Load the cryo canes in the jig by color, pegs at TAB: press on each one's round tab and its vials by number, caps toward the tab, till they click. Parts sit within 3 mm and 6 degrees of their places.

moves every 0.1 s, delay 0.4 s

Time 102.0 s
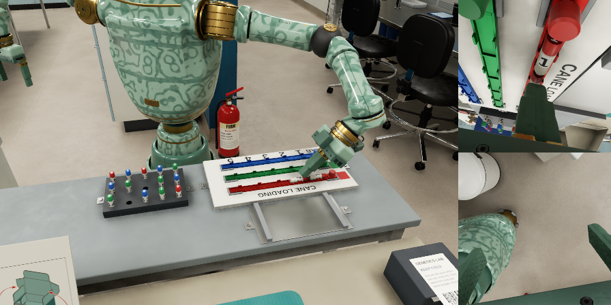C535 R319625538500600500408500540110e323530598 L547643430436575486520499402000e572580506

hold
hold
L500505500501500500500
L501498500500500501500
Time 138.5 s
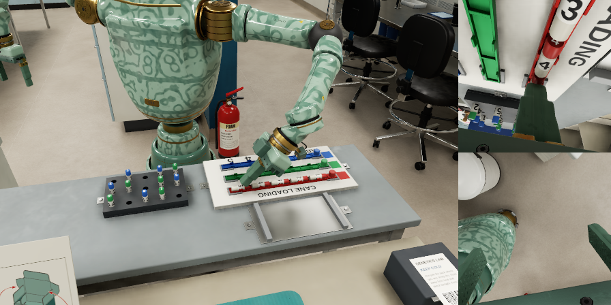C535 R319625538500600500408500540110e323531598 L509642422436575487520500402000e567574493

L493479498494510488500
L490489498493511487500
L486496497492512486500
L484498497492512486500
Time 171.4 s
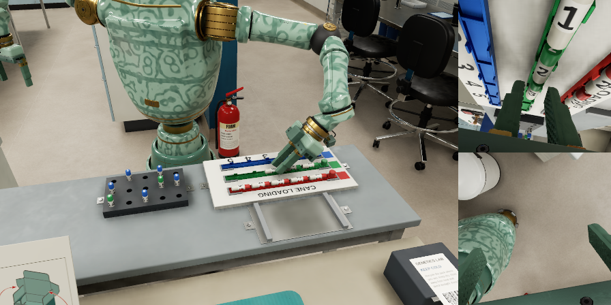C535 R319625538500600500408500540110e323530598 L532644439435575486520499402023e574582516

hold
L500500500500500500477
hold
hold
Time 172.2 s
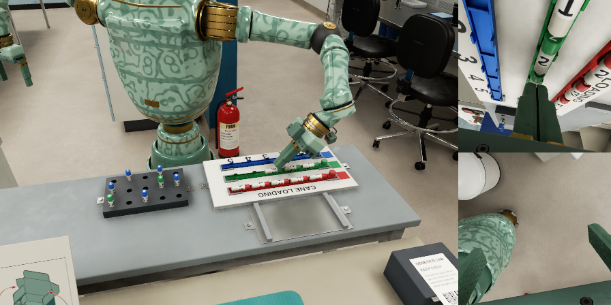C535 R319625538500600500408500540110e323530598 L532642439436575486520499402000e574582517

L499507500500500499500
L498509500501500498500
L498510500
L498511500
hold
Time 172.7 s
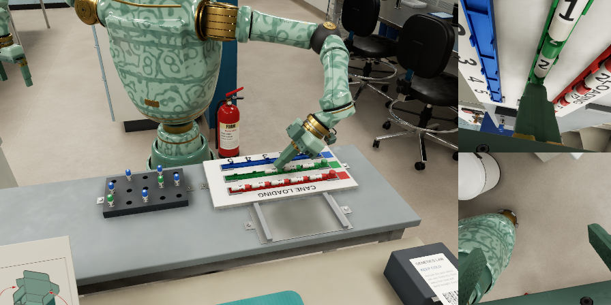C535 R319625538500600500408500540110e323530598 L532643439435575486520499402000e574582516

hold
L499505500501501500500
L501498500501501501500
L500492500
L499484500499501499500
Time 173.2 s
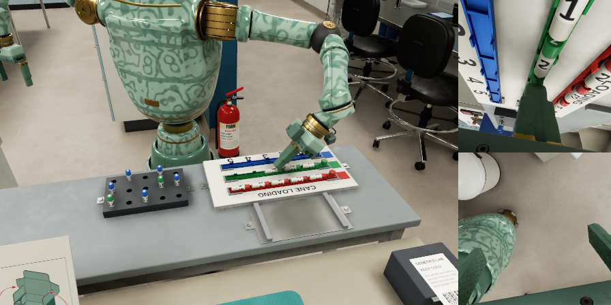C535 R319625538500600500408500540110e323531598 L532643439436576486520499402000e574581516

L495477500497504495500e501497504
L490473497495507491524e500498498
L482480493493510488500
L474489491493512487500
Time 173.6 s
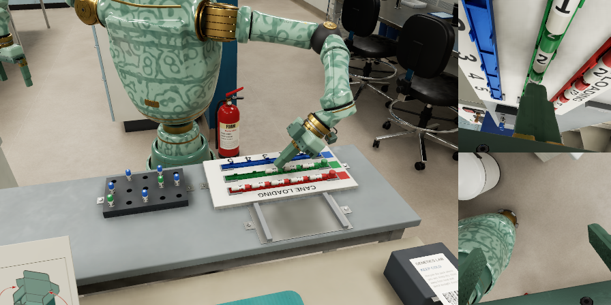C535 R319625538500600500408500540110e324530598 L532639439436575487519499402000e574581517

L467496490493512486500
L461498488492512486500
L458499487492512486500
L459500487493511487500
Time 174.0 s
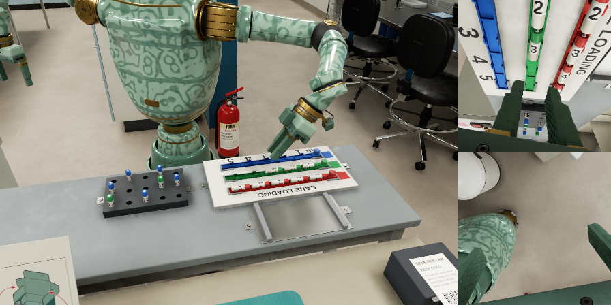C535 R319625538500600500408500540110e323530598 L525631437446584487505488401024e573579514

L459499486493511487500
L458499486492512486500
L457499487492512486500
L457499487492512487500
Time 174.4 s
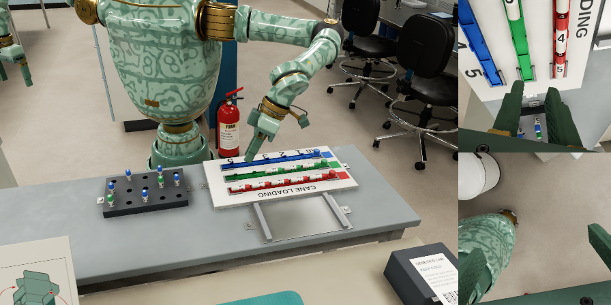C535 R319625538500600500408500540110e323530598 L508631432462591486485479403024e570575499

L458499487492512487500e468487456
L459499487492511486500e461486456
L459499487492511486500
L458500488493511487500
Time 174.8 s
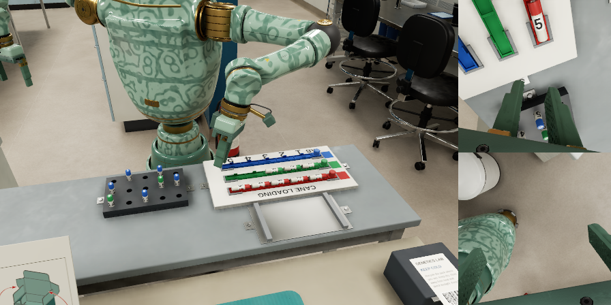C535 R319625538500600500408500540110e323530598 L490631426478596480464473411024e560571480

L459500487493512487500
L458499487492512486500
L458500487492512486500
L457501488492512487500
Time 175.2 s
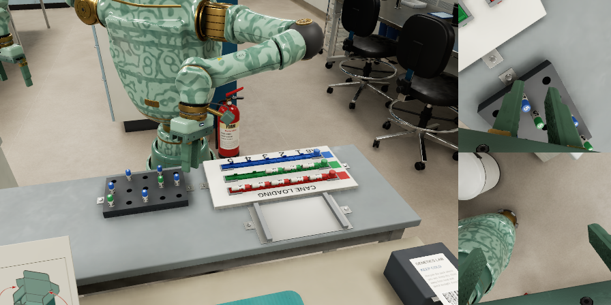C535 R319625538500600500408500540110e323530598 L472631421494596472444473421024e542566463

L458502488492512487500
L460503488492511487500
L460504488492512486500
L462505489492512486500
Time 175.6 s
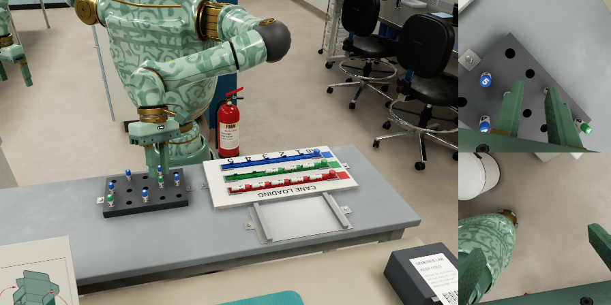C535 R319625538500600500408500540110e323530598 L454631415507592462427479436024e519563452

L468505491492512487500
L476504493493511487500
L486502495494509489500
L492502498495507492500
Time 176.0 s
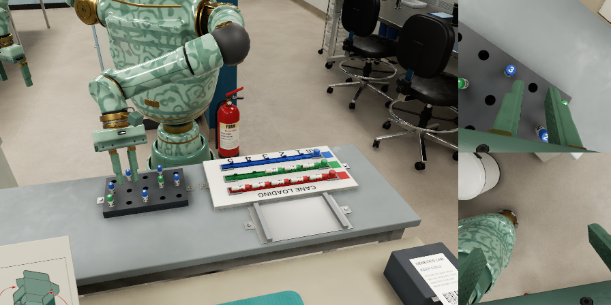C535 R319625538500600500408500540110e323530598 L437633411517585449414488451024e496564448

L497501499497504496500
hold
hold
L501500501
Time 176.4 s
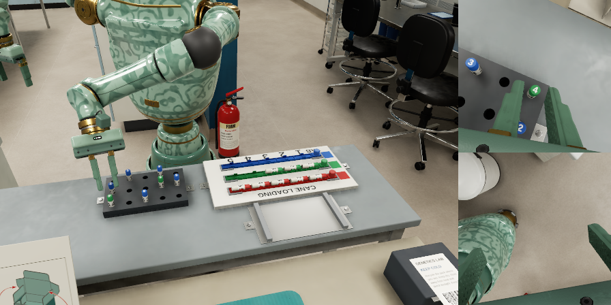C535 R319625538500600500408500540110e323530598 L430635408523576440407499464024e484566449

hold
L501504501
L501510500
L500514500
L500516500500501499500
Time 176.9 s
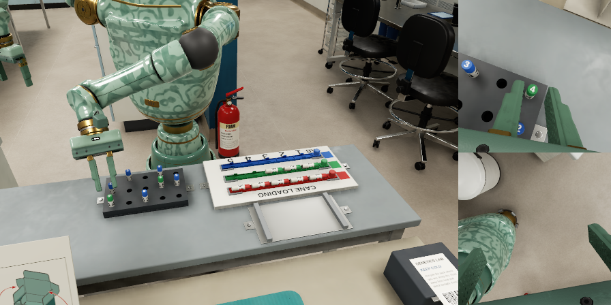C535 R319625538500600500408500540110e323530598 L430635408523576439406500465024e484566449

L501512501e496504501
L501507500
L500503501
L500502501
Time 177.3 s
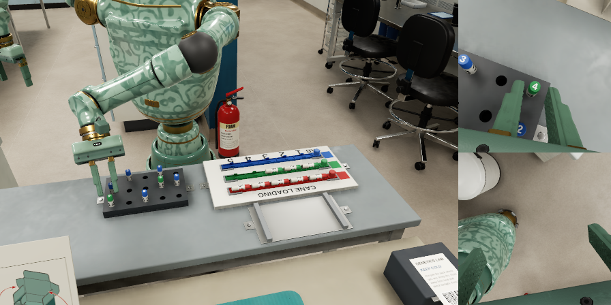C535 R319625538500600500408500540110e323530598 L430640408523576439406500465024e483569449

hold
L500499500500500500476
hold
hold
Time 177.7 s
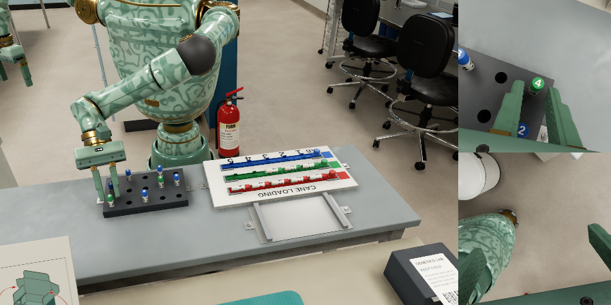C535 R319625538500600500408500540110e323530598 L430643408523576439406501465024e482570449

hold
L501498500
L501493501
L500486501500499501500
L500475500501497503500
L502468500503495505500
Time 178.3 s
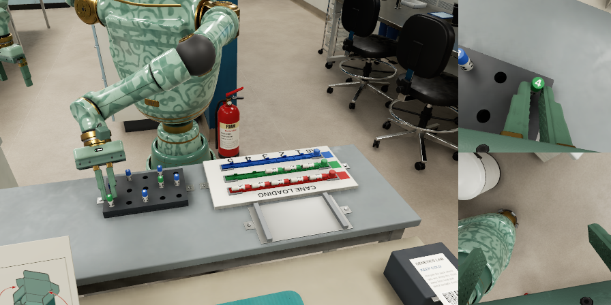C535 R319625538500600500408500540110e323530598 L430642408523576439406501465011e482570449

L508472502505492509500
L514482504507490512500
L522491506508488514500
L528497509508487515500
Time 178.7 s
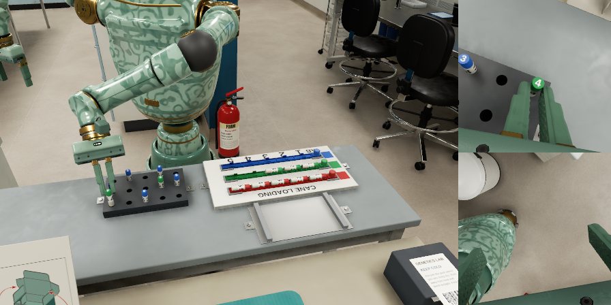C535 R319625538500600500408500540110e323530598 L430635408522577440407498463011e485564449

L534499511508488515500
L538500512508488514500
L540500513508488514500
L540500513508488514500
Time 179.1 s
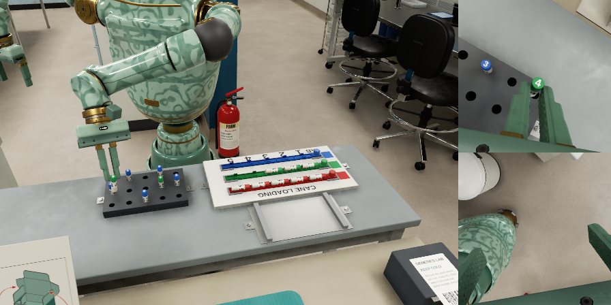C535 R319625538500600500408500540110e323530598 L437628410516586451415487449011e499561449

L540500513508488514500
L540500513508488514500
L540500514508488514500
L540500513508488513500
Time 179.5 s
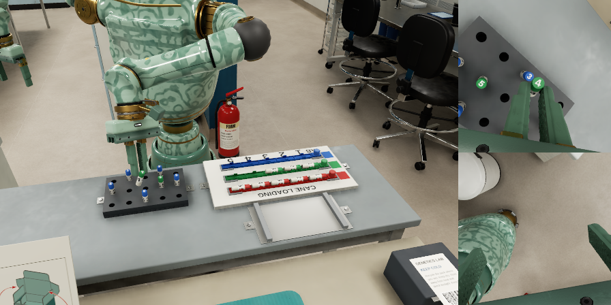C535 R319625538500600500408500540110e323530598 L453628415504593463430476433011e522562453

L540500513508488514500
L540500513508488514500
L540500514508488514500
L540500514508488514500
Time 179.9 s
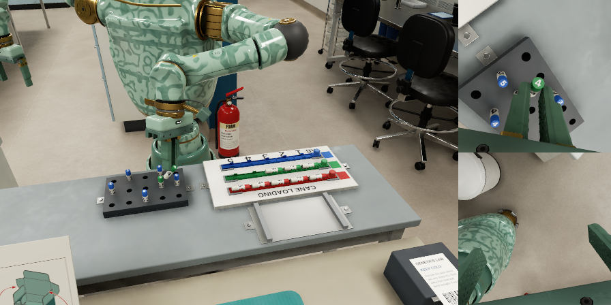C535 R319625538500600500408500540110e323530598 L469628421490596473448472419011e544566464

L540502514508488514500
L540505514508488514500
L541509514508488514500
L540512513508488514500e516510540
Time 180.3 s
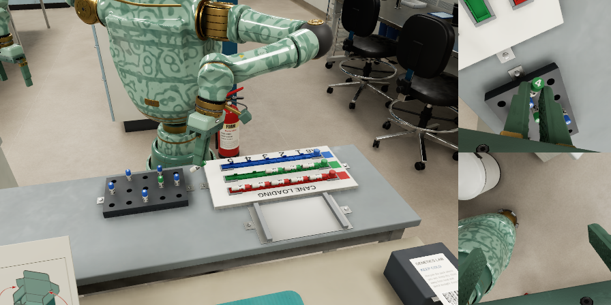C535 R319625538500600500408500540110e323530598 L486628426474595481469474409011e561570481

Re501501500 L538515513508488514500e513512537
L535516512508488514500
L529515510508488514500
L524514509508488514500
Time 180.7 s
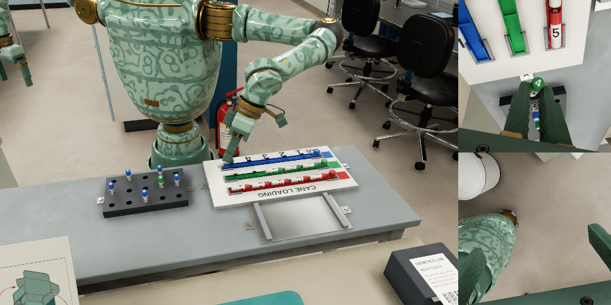C535 R319625538500600500408500540110e323530598 L503631431458590486491480402011e570574499

L515510505506490511500
L508506503504493508500
L503503501502497504500
hold
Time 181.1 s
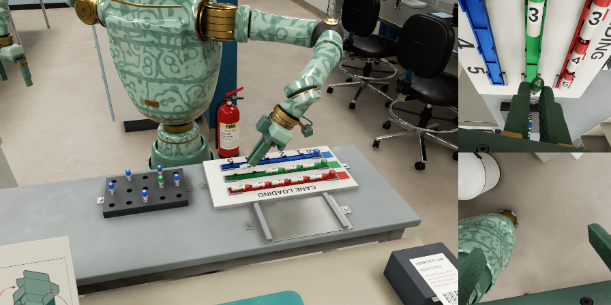C535 R319625538500600500408500540110e324531598 L517637436442581487511493401011e573577510

hold
hold
L499503501
L499507502
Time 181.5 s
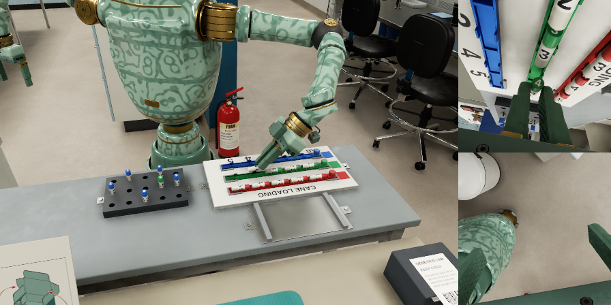C535 R319625538500600500408500540110e323531598 L520640437435575486520499402011e573578512

L499508501501500500500
L500507501
L498504500
L497503500
